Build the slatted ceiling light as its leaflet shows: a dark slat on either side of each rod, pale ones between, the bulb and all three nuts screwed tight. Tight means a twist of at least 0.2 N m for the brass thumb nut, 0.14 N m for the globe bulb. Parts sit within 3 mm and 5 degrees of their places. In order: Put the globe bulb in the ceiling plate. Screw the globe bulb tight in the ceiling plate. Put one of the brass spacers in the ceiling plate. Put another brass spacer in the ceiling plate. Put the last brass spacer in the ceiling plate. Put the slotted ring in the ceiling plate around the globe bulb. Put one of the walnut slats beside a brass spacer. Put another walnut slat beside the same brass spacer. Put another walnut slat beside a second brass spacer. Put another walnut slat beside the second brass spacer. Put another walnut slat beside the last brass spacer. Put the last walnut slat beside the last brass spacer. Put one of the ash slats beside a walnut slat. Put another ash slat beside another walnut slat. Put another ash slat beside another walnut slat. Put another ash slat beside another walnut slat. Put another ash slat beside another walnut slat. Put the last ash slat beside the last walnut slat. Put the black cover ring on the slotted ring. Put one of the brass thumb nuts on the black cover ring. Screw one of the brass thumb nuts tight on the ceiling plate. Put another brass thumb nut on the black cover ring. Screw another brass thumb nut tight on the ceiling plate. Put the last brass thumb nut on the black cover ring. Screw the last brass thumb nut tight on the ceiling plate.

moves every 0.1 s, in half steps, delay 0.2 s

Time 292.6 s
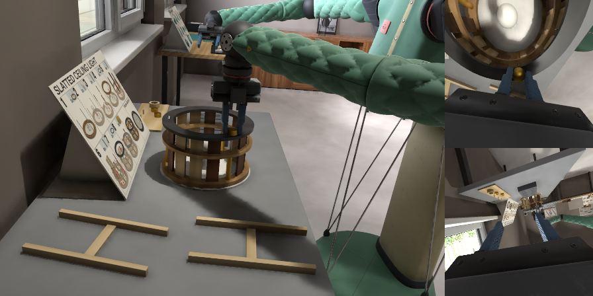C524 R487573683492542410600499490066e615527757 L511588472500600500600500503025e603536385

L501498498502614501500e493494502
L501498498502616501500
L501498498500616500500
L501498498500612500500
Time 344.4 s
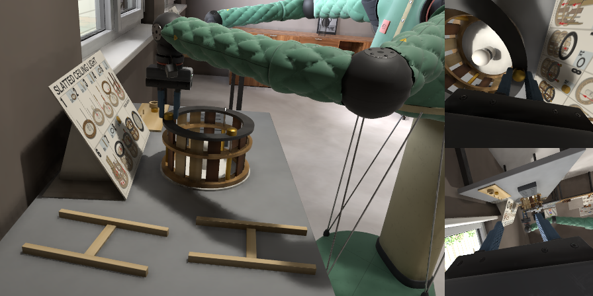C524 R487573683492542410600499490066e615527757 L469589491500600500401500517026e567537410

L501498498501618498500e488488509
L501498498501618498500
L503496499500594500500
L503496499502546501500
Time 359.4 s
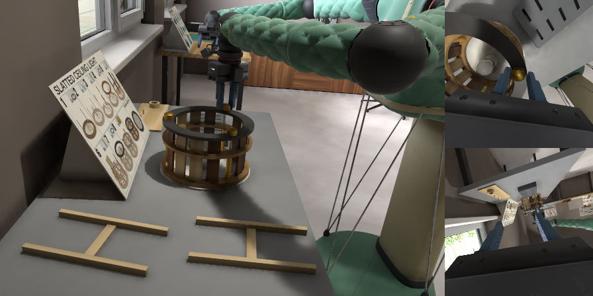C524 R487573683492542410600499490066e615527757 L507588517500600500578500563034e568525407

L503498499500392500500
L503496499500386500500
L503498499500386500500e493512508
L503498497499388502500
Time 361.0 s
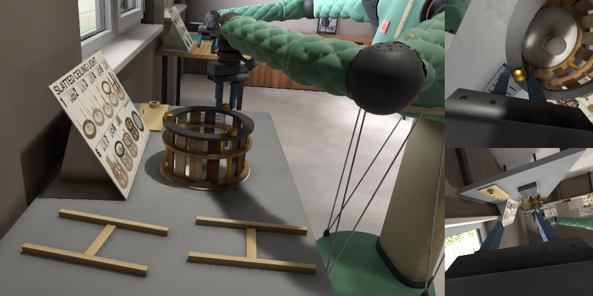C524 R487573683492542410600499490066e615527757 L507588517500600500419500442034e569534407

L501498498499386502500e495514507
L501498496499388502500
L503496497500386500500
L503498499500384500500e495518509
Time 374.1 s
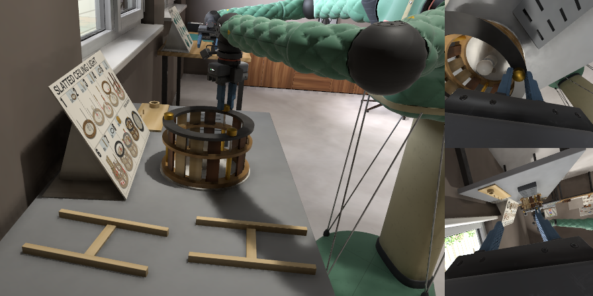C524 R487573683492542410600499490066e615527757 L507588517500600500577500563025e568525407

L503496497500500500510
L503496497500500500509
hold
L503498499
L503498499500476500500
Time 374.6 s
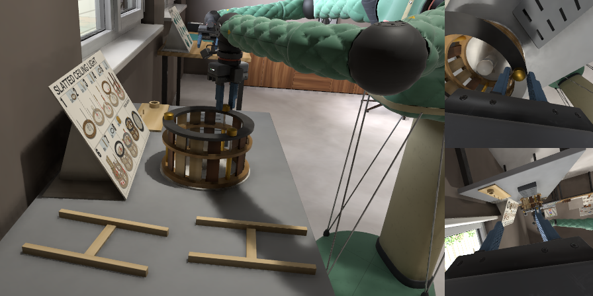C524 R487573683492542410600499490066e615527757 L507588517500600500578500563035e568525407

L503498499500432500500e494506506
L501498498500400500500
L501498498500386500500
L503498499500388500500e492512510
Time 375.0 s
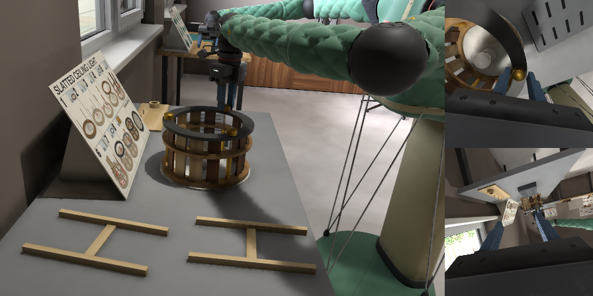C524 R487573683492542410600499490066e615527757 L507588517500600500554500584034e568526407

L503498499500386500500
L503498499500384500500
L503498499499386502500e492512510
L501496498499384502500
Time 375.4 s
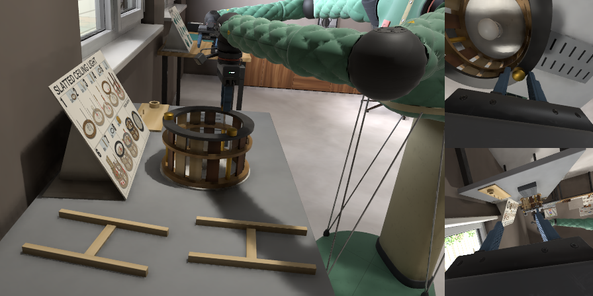C524 R487573683492542410600499490066e615527757 L507588517500600500476500597034e568528407

L503498499500388500500
L503498497500388500500
L503498499500388500500e492510510
L501498498500386500500
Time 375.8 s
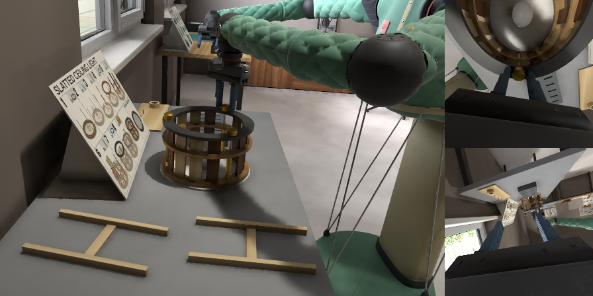C524 R487573683492542410600499490066e615527757 L507588517500600500412500548034e569530407

L503498499500386500500
L503498499500386500500
L503498499500386500500e495514507
L503498499500384500500
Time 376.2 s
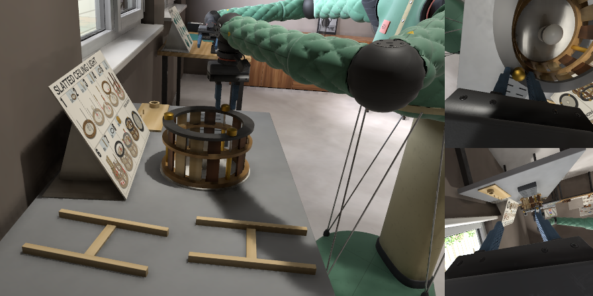C524 R487573683492542410600499490066e615527757 L507588517500600500405500469034e569533407

L503496499500386500500
L503498499500388500500e495516507
L501498498500386500500
L501498496500384500500
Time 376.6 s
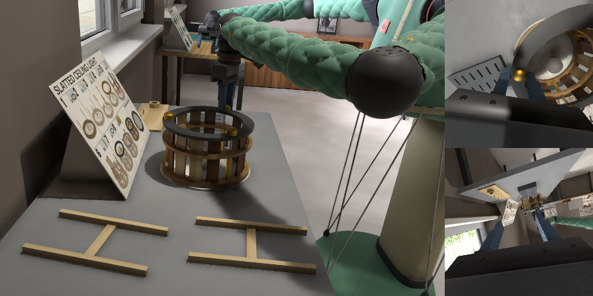C524 R487573683492542410600499490066e615527757 L507588517500600500458500409034e570536407

L503498497500386500500e494516511
L503498499500384500500
L503498499500384500500
L503498499500388500500
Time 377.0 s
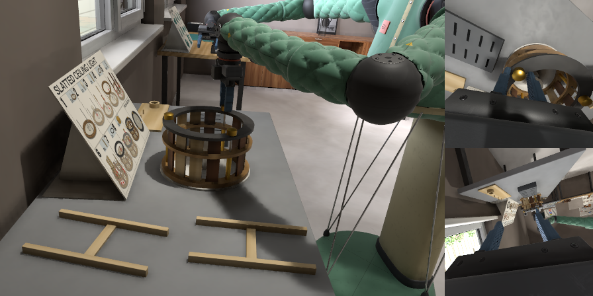C524 R487573683492542410600499490066e615527757 L507588517500600500539500408034e570538407

L503496499498386499500e495516509
L503498499498386499500
L501498498499384502500
L501498498499412502500e495514509
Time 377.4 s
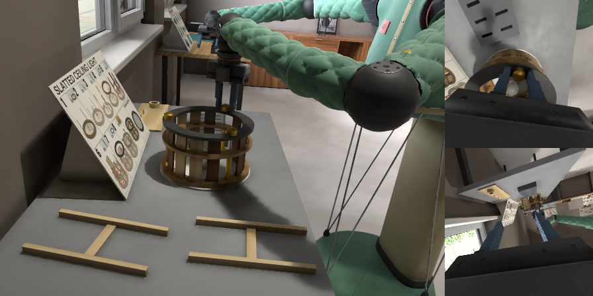C524 R487573683492542410600499490066e615527757 L507588517501600500594499466034e570542408

L503498497500456500500
hold
hold
L503498499500502500466
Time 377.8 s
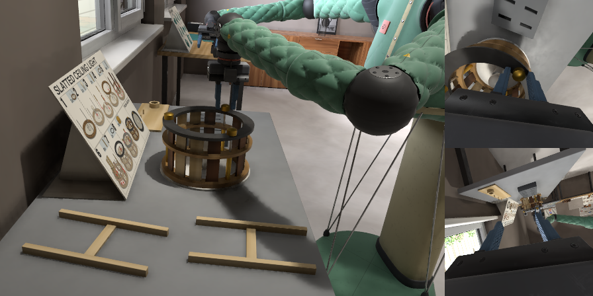C524 R487573683492542410600499490066e615527757 L507588517500600500599500516034e570544409

hold
hold
hold
L503496499500524500500
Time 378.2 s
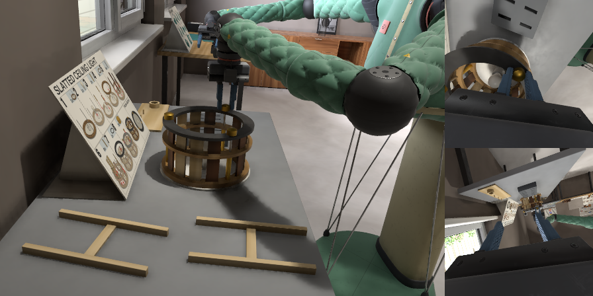C524 R487573683492542410600499490066e615527757 L507588517501600500599500515025e570544409

L503496499500568500500
L503496499502602501500
L501496498502612501500e493484502
L501496498500612500500
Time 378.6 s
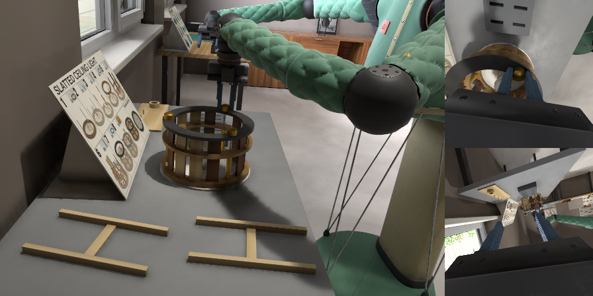C524 R487573683492542410600499490066e615527757 L507588517500600500599500484025e570543408

L501496498500616500500
L501496498500612500500e493488502
L501496498502612501500
L501496498502612501500e492486504
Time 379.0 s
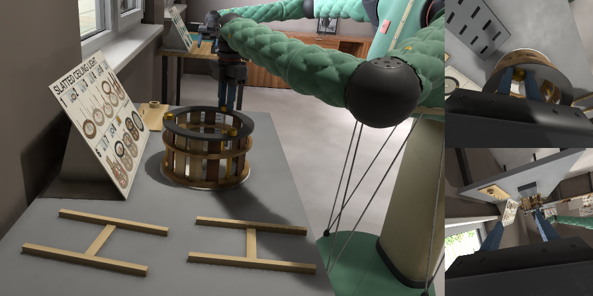C524 R487573683492542410600499490066e615527757 L507588517500600500555500417025e570540408

L501496498500614500500
L501496498500614500500
L501496498500616500500e489484507
L501496498500614500500
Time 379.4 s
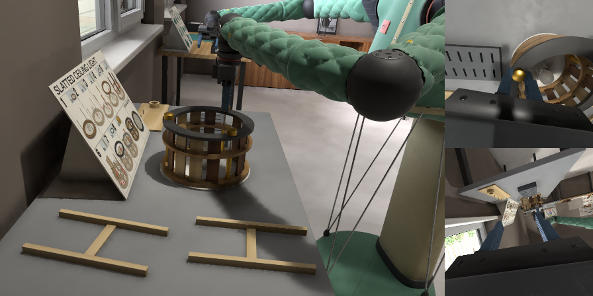C524 R487573683492542410600499490066e615527757 L507588517500600500478500403025e570537407

L501496498500614500500
L500496500502614501500
L502496501503616499500e492490505
L502496501501614498500
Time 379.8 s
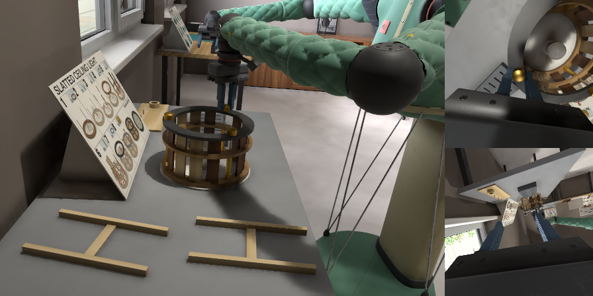C524 R487573683492542410600499490066e615527757 L507588517500600500413500450025e569534407

L503496499500616500500
L503496499500614500500e492490505
L503496499500612500500
L503496499502616501500
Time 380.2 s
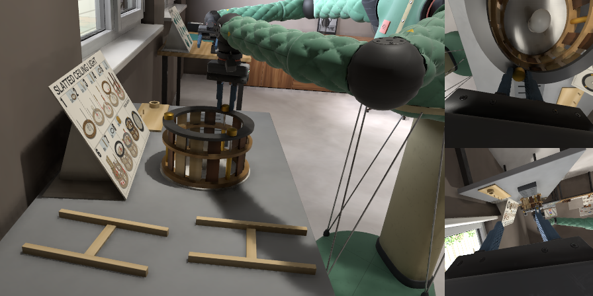C524 R487573683492542410600499490066e615527757 L507588517500600500405500530025e569532407

L503496499500616500500e492490505
L503496499500614500500
L503496499500612500500
L503496499501614498500e492492505
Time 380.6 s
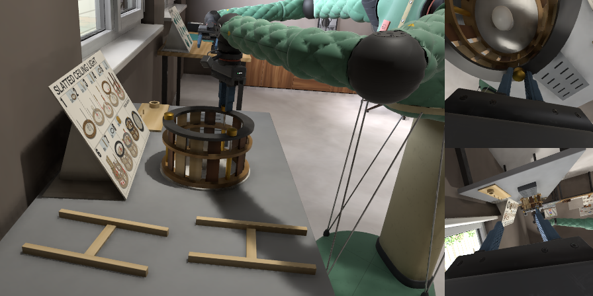C524 R487573683492542410600499490066e615527757 L507588517500600500457500590025e569529407

L503496499501612498500
L503496499500614500500
L503496499502614501500e490490509
L503496499500590500500
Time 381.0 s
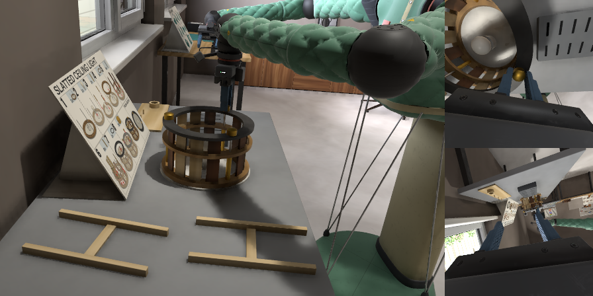C524 R487573683492542410600499490066e615527757 L507589517500600500537500593025e568527407

L503496499500546500500
hold
hold
L503496499500500500510
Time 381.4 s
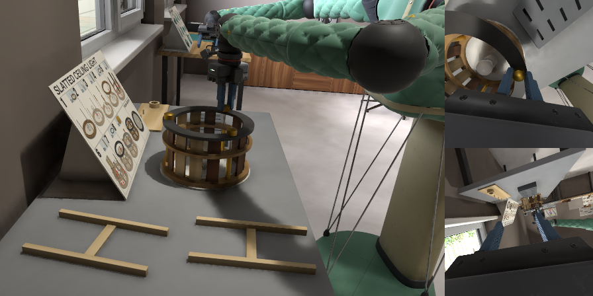C524 R487573683492542410600499490066e615527757 L507589517500600500578500563025e568525407

L503496499500500500509
hold
hold
L501498496500492500500
L501498496500454500500
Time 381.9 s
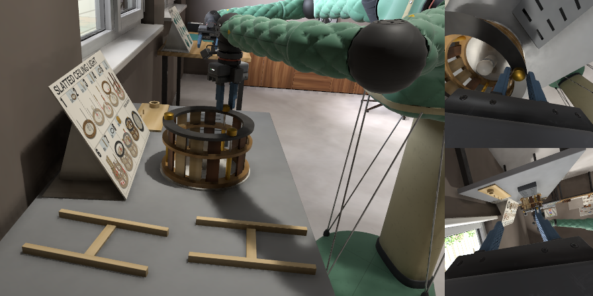C524 R487573683492542410600499490066e615527757 L507588517500600500578500563034e568525407

L503498499500412500500
L503498499500390500500e493512508
L503498499500388500500
L501498498499386502500
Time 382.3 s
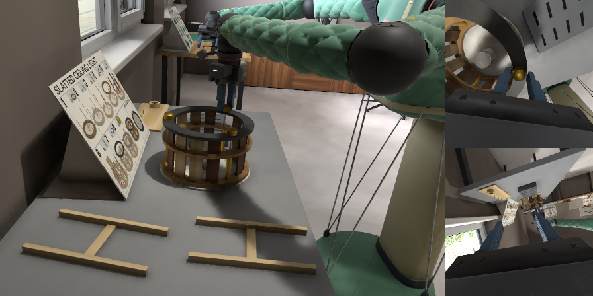C524 R487573683492542410600499490066e615527757 L507588517500600500554500584034e568526407

L503498499499386502500e496514505
L503498499500384500500
L503496499500386500500
L501498498499388502500e492512510
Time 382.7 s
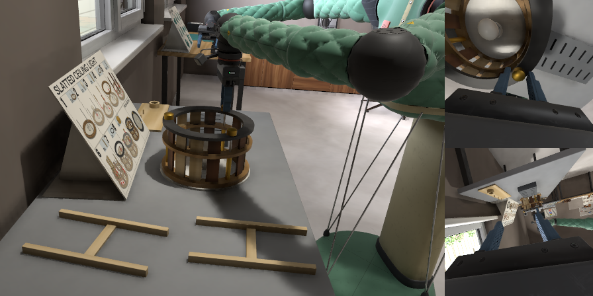C524 R487573683492542410600499490066e615527757 L507588517500600500475500597034e568528407

L501498498499386502500
L503498499500384500500
L503498499500384500500e496514505
L503498499500386500500
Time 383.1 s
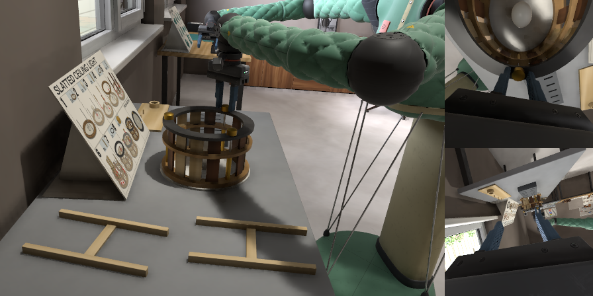C524 R487573683492542410600499490066e615527757 L507588517500600500413500549034e569530407

L503498499500386500500
L503498499500386500500e495516507
L503498497500384500500
L501496496500384500500
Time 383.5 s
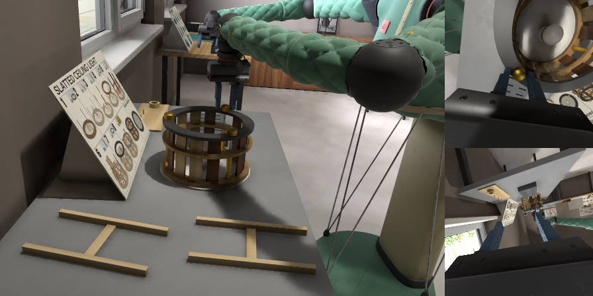C524 R487573683492542410600499490066e615527757 L507588517500600500405500468034e569533407

L503498499500388500500e495514507
L503498499500388500500
L503498499500388500500
L501498498500386500500
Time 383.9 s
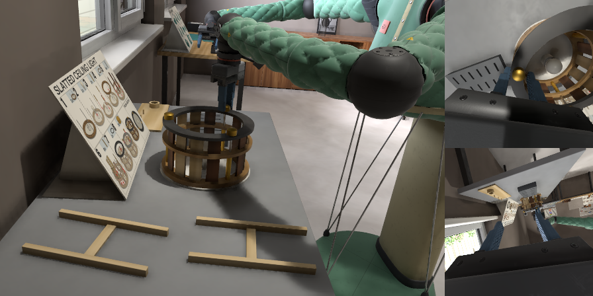C524 R487573683492542410600499490066e615527757 L507588517500600500460500408034e570536407

L501498498497386501500e492514510
L503498499500386500500
L503498499500388500500
L503498497500386500500e497518508
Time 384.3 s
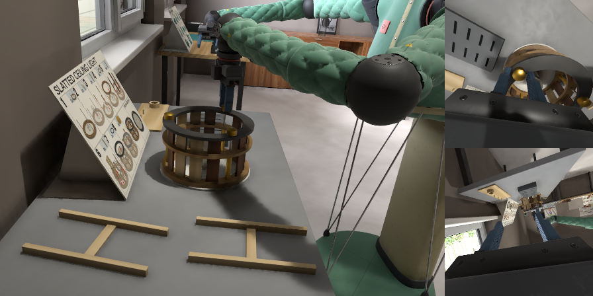C524 R487573683492542410600499490066e615527757 L507588517500600500540500408034e570539408

L503496499499386502500
L503498499499386502500
L503498499500394500500e493518512
L501496498500430500500
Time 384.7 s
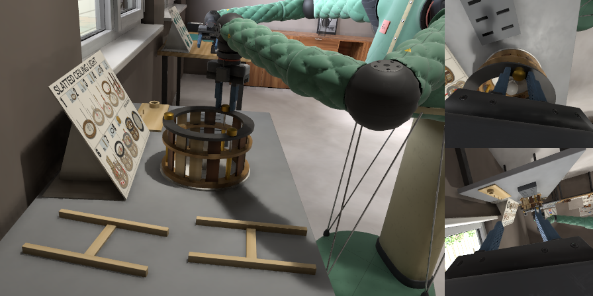C524 R487573683492542410600499490066e615527757 L507588517500600500594500467034e570542408

hold
L503498497500496500500
L503498497500500500466
hold
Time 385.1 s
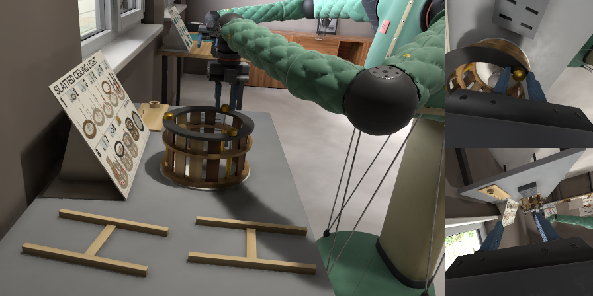C524 R487573683492542410600499490066e615527757 L507588517500600500598500517034e570544409

hold
hold
L503498499500508500500
L503498499500546500500
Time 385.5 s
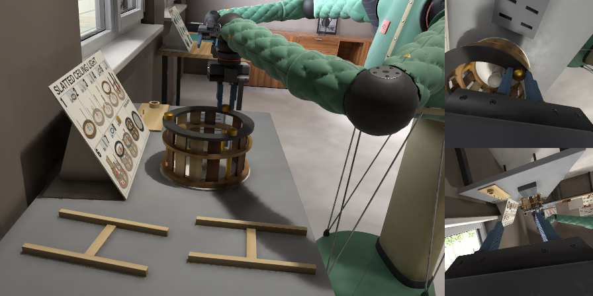C524 R487573683492542410600499490066e615527757 L507588517500600500598500518025e571544408

L503498499500588500500
L503498499502612501500e492486504
L503498499502618501500
L503498499500618500500
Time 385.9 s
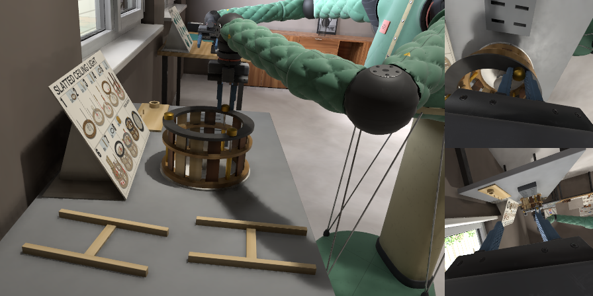C524 R487573683492542410600499490066e615527757 L507588517500600500599500487025e570543408

L503498499500616500500e490486505
L503498499501616498500
L503498499501616498500
L503498499500616500500e492488504
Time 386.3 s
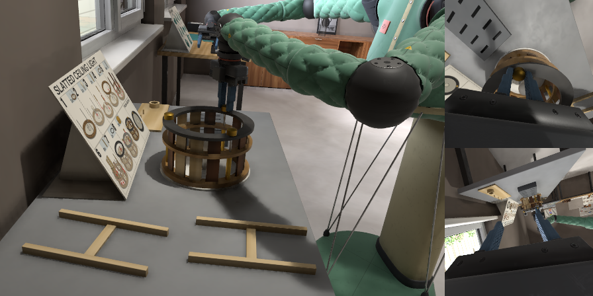C524 R487573683492542410600499490066e615527757 L507588517500600500556500417025e570539408

L503498499500616500500
L501498498500618500500
L501498498500620500500e492488504
L501498498502620501500
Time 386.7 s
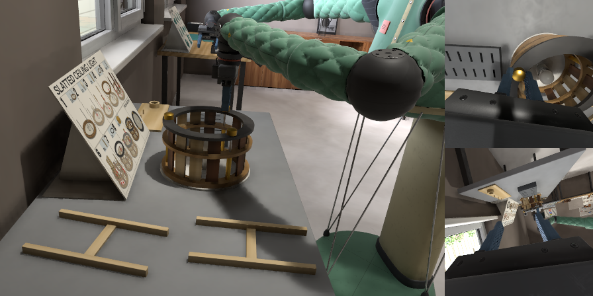C524 R487573683492542410600499490066e615527757 L507588517500600500477500403025e570536407

L503498499500618500500
L503496499500618500500e488486509
L503496499500616500500
L503496499502618501500
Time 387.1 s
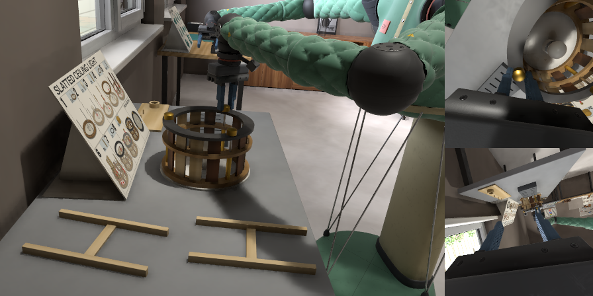C524 R487573683492542410600499490066e615527757 L507589517500600500412500453026e569534407

L503496499500618500500
L503496499501616498500e488488509
L503498499501618498500
L501498498500618500500
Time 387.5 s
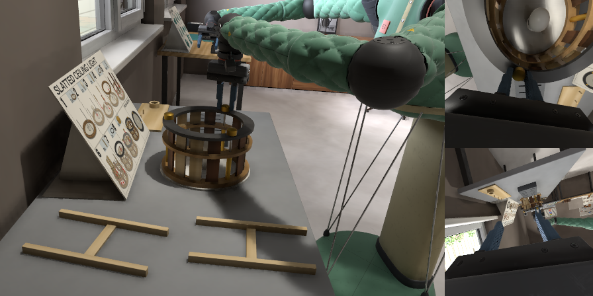C524 R487573683492542410600499490066e615527757 L507588517500600500405500533026e569531407

L501498498502616501500e491490507
L501498498500616500500
L501496498502612501500
L503496499502572501500
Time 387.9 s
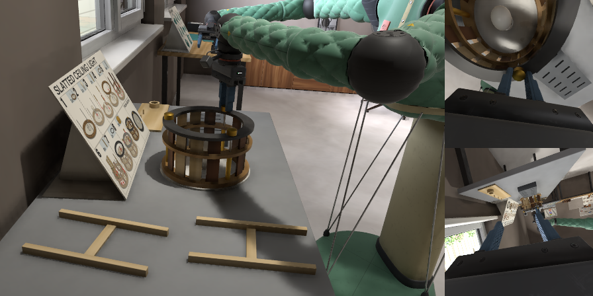C524 R487573683492542410600499490066e615527757 L507589517501600500460500592026e568528407

hold
hold
hold
L503498499500522500500
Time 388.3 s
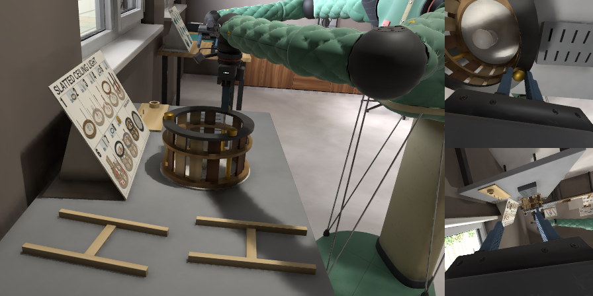C524 R487573683492542410600499490066e615527757 L507588517500600500512500599025e568527407

L503498499500544500500
L503498499500556500500e491494507
L503498499500556500500
L501498498500556500500
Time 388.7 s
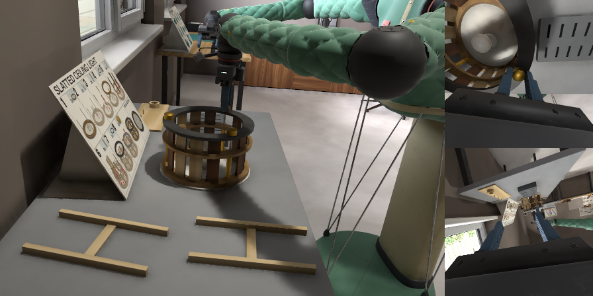C524 R487573683492542410600499490066e615527757 L507589517500600500526500596025e568527407

L501496498500554500500
L503496499500556500500
L503496497500552500500
L503498497502534501500
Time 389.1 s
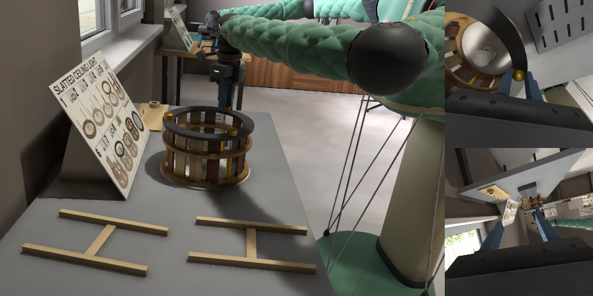C524 R487573683492542410600499490066e615527757 L507589517500600500561500579026e568526407

hold
hold
hold
hold
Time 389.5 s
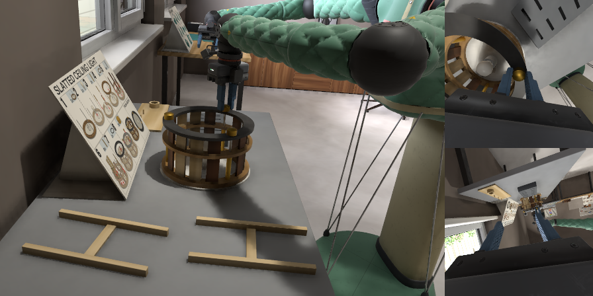C524 R487573683492542410600499490066e615527757 L507588517500600500579500562025e568526406

L501498498500500500511
hold
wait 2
L503494499
L503476499e492484505
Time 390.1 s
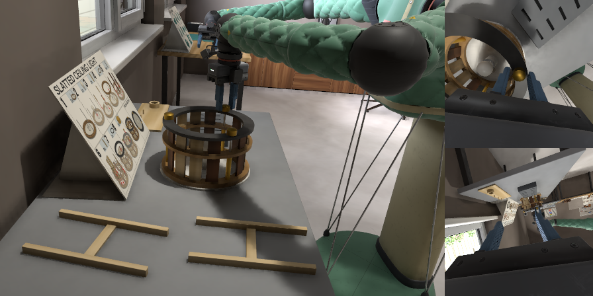C524 R487573683492542410600499490066e615527757 L507589517500600500579500561036e568526406

L504454499
L510426502500494500500
L516410504500486500506
L526414505500476500500
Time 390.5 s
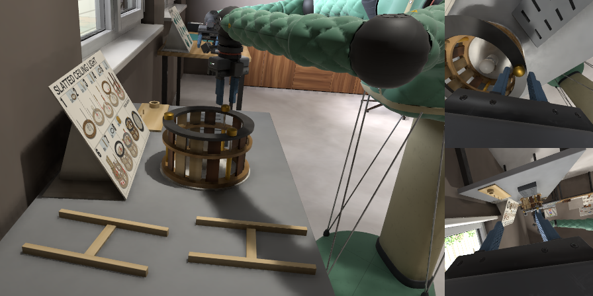C524 R487573683492542410600499490066e615527757 L507583517500600500579500562036e568523406

L535436509500468500511
L541452511500462500500
L541462511500460500505
L542468509500462500500e495482502
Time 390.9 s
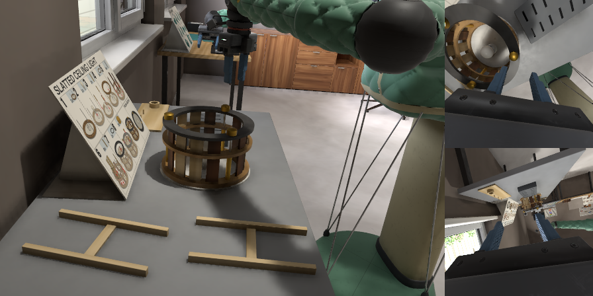C524 R487573683492542410600499490066e615527757 L513567519500600500565500576047e569516405

L541468511501462498504
L543468511501462498500
L543468511500462500504
L539472510500466500500
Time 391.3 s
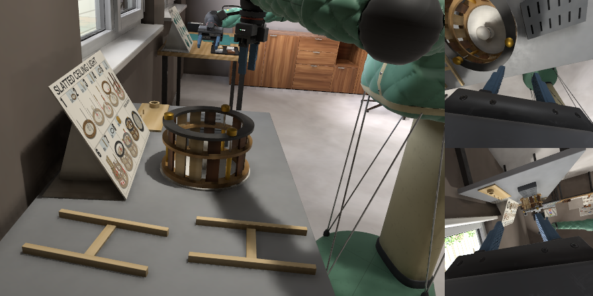C524 R487573683492542410600499490066e615527757 L521560522500600500541500591056e569513405

L533474508500470500500
L522484504500480500500
hold
L503498499
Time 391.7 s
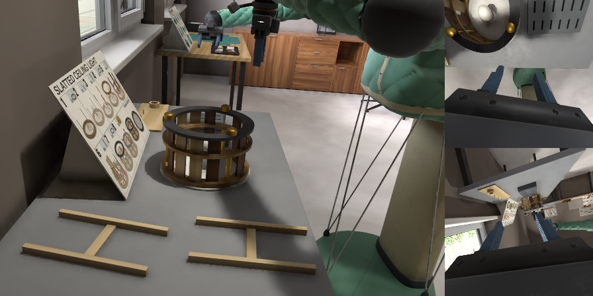C524 R487573683492542410600499490066e615527757 L528555524500600500519500598060e569510405

hold
hold
hold
hold
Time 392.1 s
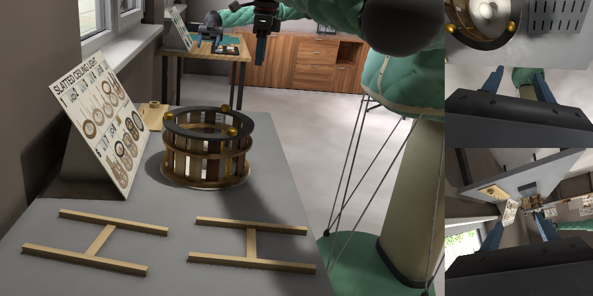C524 R487573683492542410600499490066e615527757 L528555524500600500518500598060e569510405

hold
hold
hold
hold
